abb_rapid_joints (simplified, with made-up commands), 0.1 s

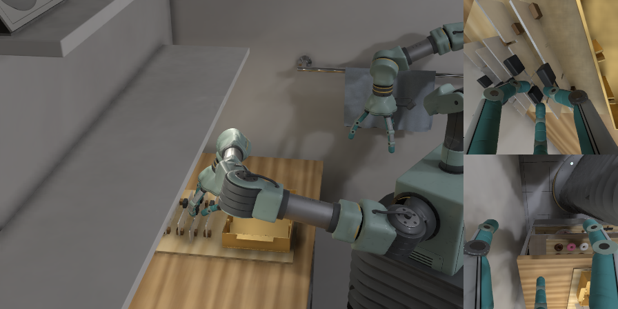R joints -18 144 27 121 -67 77 111, 370 -259 1021, 0 0 -100, 0 100 0, 142, tips 0 -82 147, 71 41 147, -71 41 147. L joints 110 40 -109 94 -131 97 -123, 615 292 928, 37 24 -90, -76 -49 -44, 31, tips 0 13 146, 25 -14 146, -24 -14 147. Torso joints 251. Base. Camera -451 1290 1911, 60 -64 -48, -74 -67 -3
T_ROB_R: MoveAbsJ [-18.1,143.7,27.0,121.2,-66.7,77.1,111.2], v10, fine, tool0;
T_ROB_R: g_MoveTo 142.1;
T_ROB_R: Set_thumb [0.0,-81.8,146.7];
T_ROB_R: Set_index [70.7,40.8,146.7];
T_ROB_R: Set_middle [-70.7,40.8,146.7];
T_ROB_L: MoveAbsJ [110.0,40.0,-109.3,93.6,-130.8,96.6,-122.6], v10, fine, tool0;
T_ROB_L: g_MoveTo 30.7;
T_ROB_L: Set_thumb [0.0,13.4,146.5];
T_ROB_L: Set_index [24.6,-14.2,146.3];
T_ROB_L: Set_middle [-24.2,-14.4,146.5];
Set_torso [250.9];
Set_base [0.0,0.0,0.0];

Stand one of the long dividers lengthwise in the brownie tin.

T_ROB_L: MoveAbsJ [109.9,40.0,-109.3,93.6,-130.8,96.5,-122.5], v10, fine, tool0;
T_ROB_L: g_MoveTo 27.9;
T_ROB_L: Set_thumb [0.0,13.3,146.4];
T_ROB_L: Set_index [20.2,-11.8,146.3];
T_ROB_L: Set_middle [-19.6,-12.0,146.5];
